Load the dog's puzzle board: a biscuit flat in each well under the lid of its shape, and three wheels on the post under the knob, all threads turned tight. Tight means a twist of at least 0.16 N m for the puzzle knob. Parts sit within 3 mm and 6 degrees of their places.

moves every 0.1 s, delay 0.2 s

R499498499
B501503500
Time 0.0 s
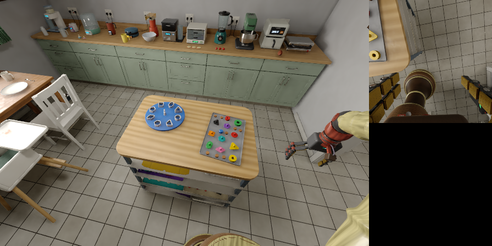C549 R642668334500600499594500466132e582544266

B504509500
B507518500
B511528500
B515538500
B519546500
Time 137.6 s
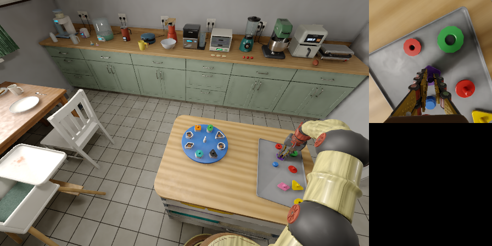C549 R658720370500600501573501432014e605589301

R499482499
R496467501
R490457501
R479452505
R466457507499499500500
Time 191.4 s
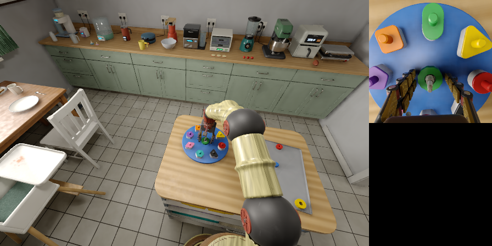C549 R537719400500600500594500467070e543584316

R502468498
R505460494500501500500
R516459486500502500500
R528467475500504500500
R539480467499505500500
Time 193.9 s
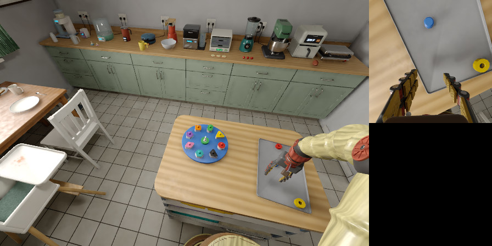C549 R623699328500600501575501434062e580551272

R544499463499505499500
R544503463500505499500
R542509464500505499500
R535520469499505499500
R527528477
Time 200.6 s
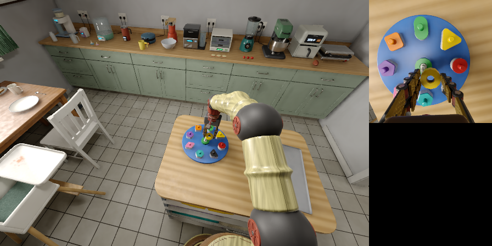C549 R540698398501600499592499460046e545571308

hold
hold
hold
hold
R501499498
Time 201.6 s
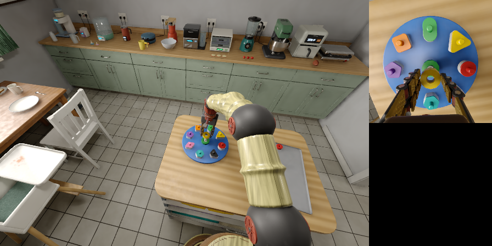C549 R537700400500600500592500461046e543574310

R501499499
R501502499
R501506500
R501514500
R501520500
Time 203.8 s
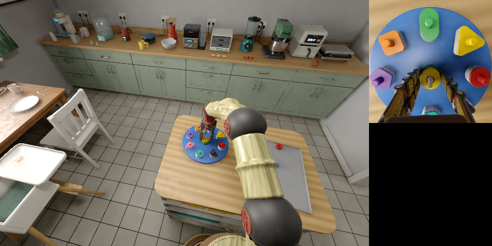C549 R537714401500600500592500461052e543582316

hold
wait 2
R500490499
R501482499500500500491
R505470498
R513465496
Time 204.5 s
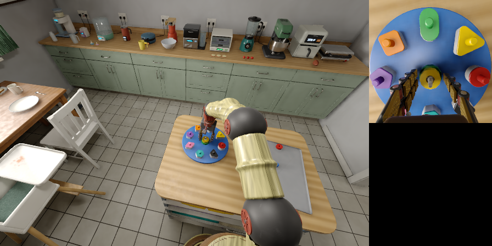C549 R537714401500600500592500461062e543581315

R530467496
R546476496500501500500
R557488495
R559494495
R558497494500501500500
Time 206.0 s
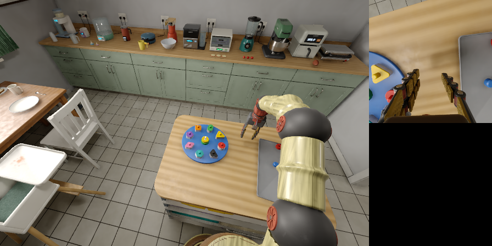C549 R606699395500600500591500458053e576576308

R559499494500501499500
R559498494
R558499493500501499500
R558503494501501499500
R556508495501501499500
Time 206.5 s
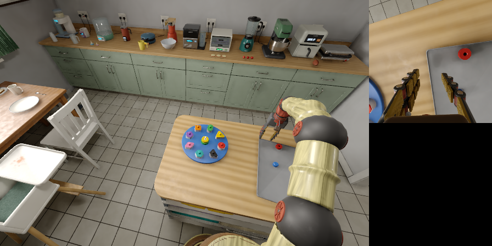C549 R635699392499600500590501457053e591583308

R548519495500501499500
R538528496500501499500
R522528497
R508520499
R499509499
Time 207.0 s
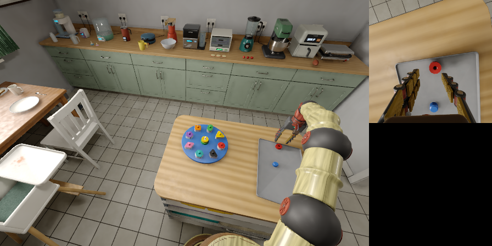C549 R661706390499600500589501455052e605598309

hold
hold
hold
hold
hold
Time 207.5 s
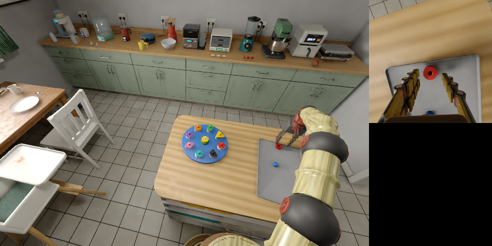C549 R664712390500600500589500455053e607602309

hold
R497497500
hold
hold
hold
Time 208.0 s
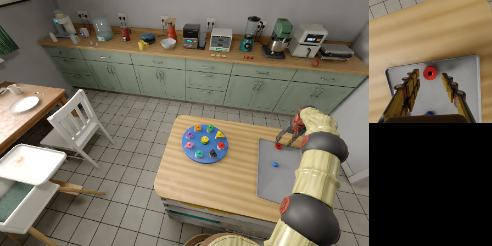C549 R663712390500600500589500455053e607602309

R499501498
R498506497
R498514497
R499519498500500500480
R499518499
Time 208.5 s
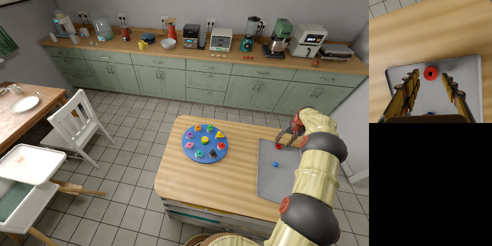C549 R663714390500600500589500455052e607603310

R499512499
R498504499
hold
hold
hold
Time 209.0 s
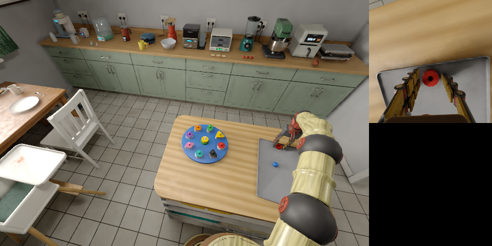C549 R663721390500600500589500455049e607607310

hold
hold
R499498499500500500492
hold
hold
R499491499
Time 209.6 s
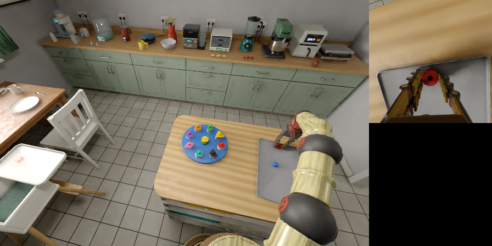C549 R663721390500600500589500455038e608607311

R498482499
R495466499
R489456499500498500500
R476452500500496500500
R463458501500494500500
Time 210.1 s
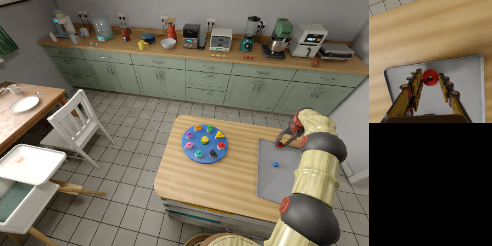C549 R662715389500600500589500455038e606603309

R452470503499493500500
R446482503499492500500
R442492504499491501500
R441497504500491501500
R442498503500491501500
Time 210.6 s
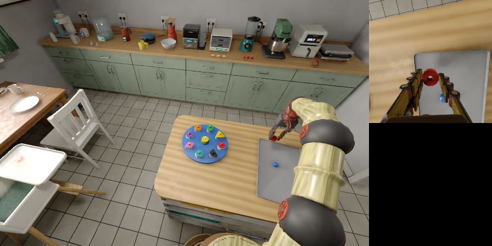C549 R645698391501600500593500464038e595585307

R442498503500491500500
R443497503500491500500
R442498503500491501500
R443499503500491501500
R443498503500491501500
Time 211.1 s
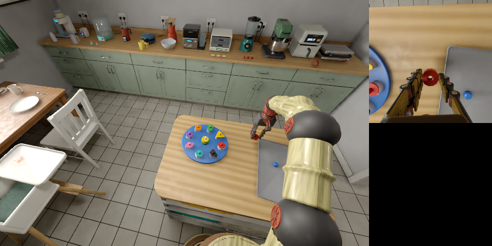C549 R613697394501600500598499481038e581576307

R443499502500491501500
R444498503500491501500
R444498502500491501500
R444497503500491501500
R443498503500491500500
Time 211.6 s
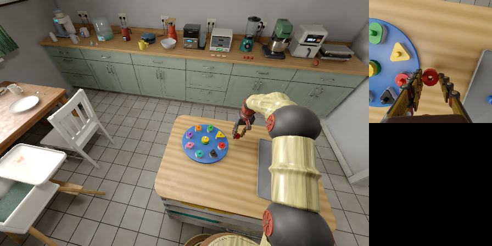C549 R587698396500600500600500496038e567572308

R443499502500491500500
R443499502500491501500
R444499503500491501500
R447500503500491501500
R451502502500492501500
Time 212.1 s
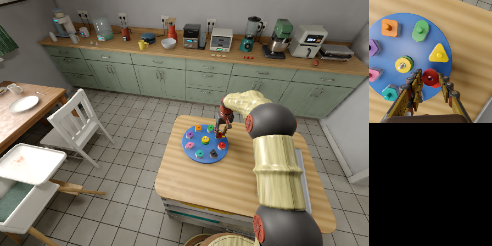C549 R558697398501600500599499511038e553571308

R464503501500494501500
R478504500501496501500
R491502499
hold
hold
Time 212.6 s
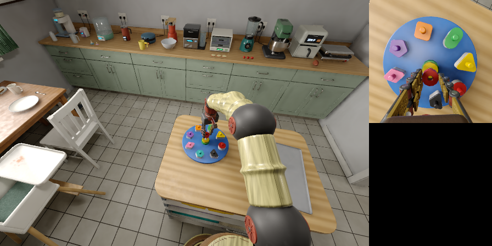C549 R537700400500600500597500524038e543573310

R501498499
hold
hold
hold
R503498498
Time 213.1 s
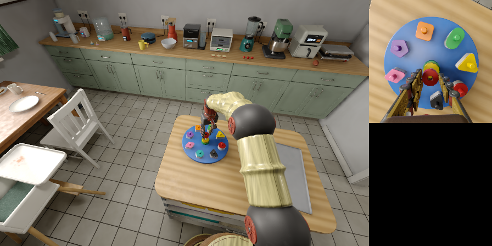C549 R537700400500600500597500524038e543574310

hold
hold
hold
hold
R501503499
R501508499
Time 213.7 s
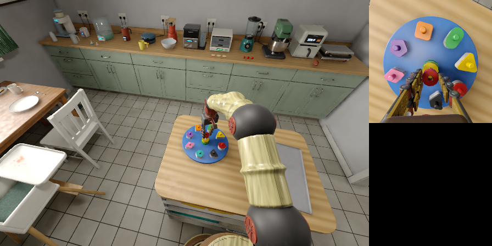C549 R537700400500600500597500524038e543573310

R501512498
R501512498500500500500
R501511498
R501511499
R500510498
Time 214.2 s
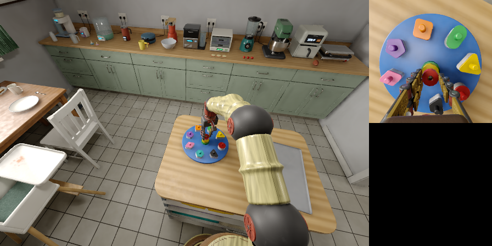C549 R537705400500600500597500524038e543576312

R500509498
R500504499
R501501499
R501501498
hold
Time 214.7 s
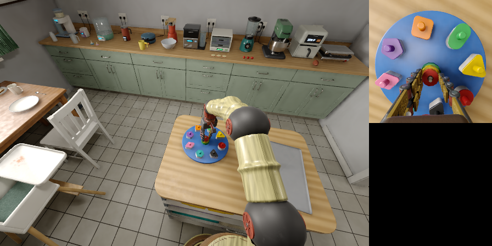C549 R537710401500600500597500524038e543579314

hold
R501501498500500500515
hold
hold
hold
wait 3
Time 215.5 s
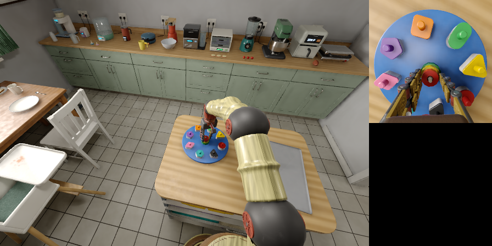C549 R537711400500600500597500524046e543579314

hold
hold
hold
R500491499
R502483498500500500491
R508474496500499500500
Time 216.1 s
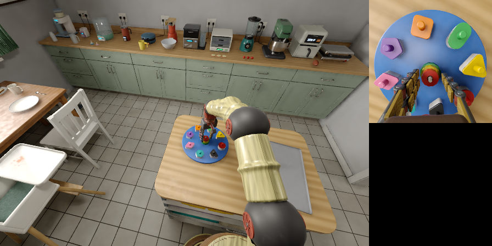C549 R537710400500600500597500524053e543579314

R518473491500497500500
R533477487500495500500
R546485481500493500500
R554493478500492500500
R555496478500492500500
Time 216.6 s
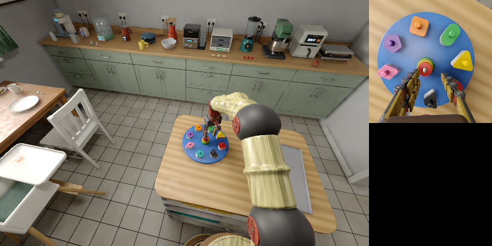C549 R544700398500600501596500528049e547572309

R554498477499492499500
R554498478499492499500
R554498478500491499500
R555498477500491499500
R554498477500492499500
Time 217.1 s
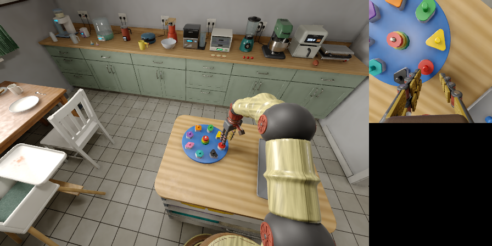C549 R570699387500600500591500541044e559566302

R554498478500492499500
R554499478500492499500
R555498478500492499500
R555498477499492500500
R555498478499491500500
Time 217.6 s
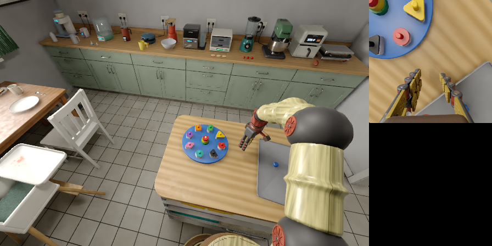C549 R597699376500600501584500554044e571564297

R554499478500491499500
R554500478500492499500
R554503478500492499500
R552508479500492499500
R544519481500493499500
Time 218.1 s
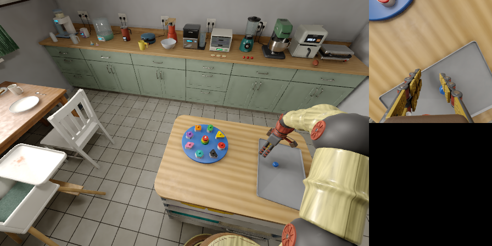C549 R624699365499600500575500566044e584565292

R535527485500495499500
R520528491500497499500
R508520497
R499510499
R498502499
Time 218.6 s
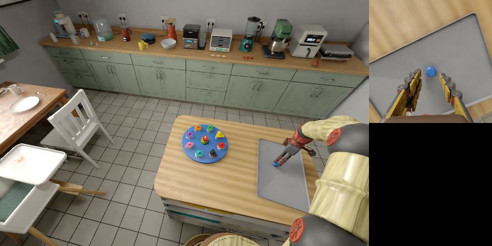C549 R644709357499600500567501574044e596572292

hold
hold
hold
hold
hold
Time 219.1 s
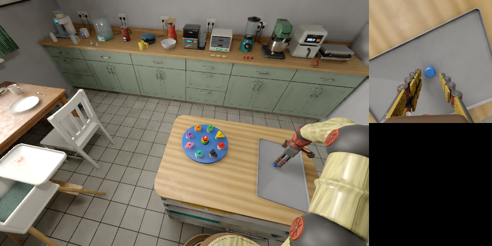C549 R645712357500600500567500574044e597574292

R497499500
hold
hold
R499498499
hold
hold
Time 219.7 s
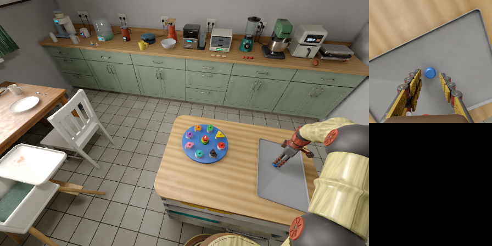C549 R644712357500600500567500574044e597574293

R499502498
R500507498
R500515498
R500519500500500500479
R499517500
R499510500
R499504499
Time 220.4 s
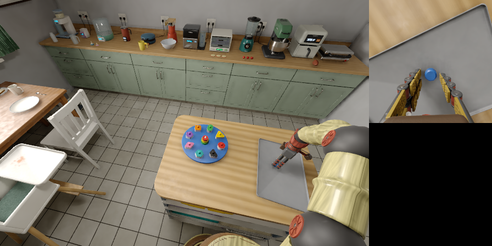C549 R644718357500600500567500574044e598577294

hold
hold
hold
hold
hold
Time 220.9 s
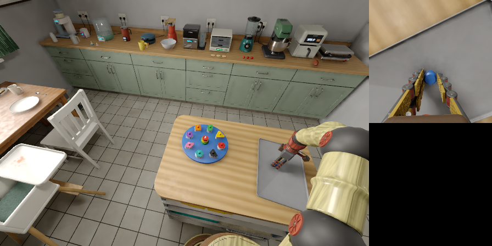C549 R644722357500600500567500574030e599579295

R499491499500500500490
R498481499
R495466501500498499500
R489456502500494500500
R478453507500488500500
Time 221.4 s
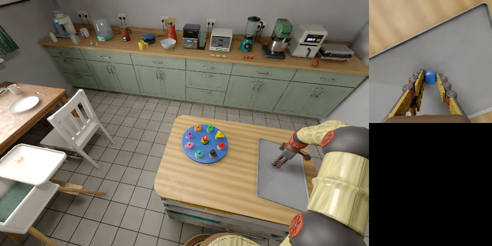C549 R644719357500600500567500574030e598577294

R466458512499482500500
R455471516499476500500
R449483519499473500500
R446493520500471501500
R446496521500470501500
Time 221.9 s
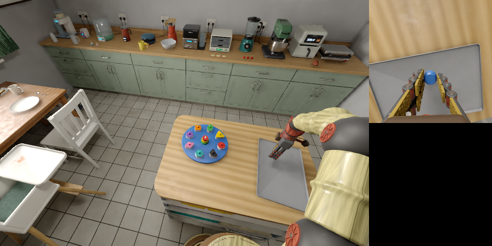C549 R630698363501600500543500590030e588565291

R446498520500470501500
R446498519500470500500
R446499519501470501500
R446498519501471501500
R447499520500471501500
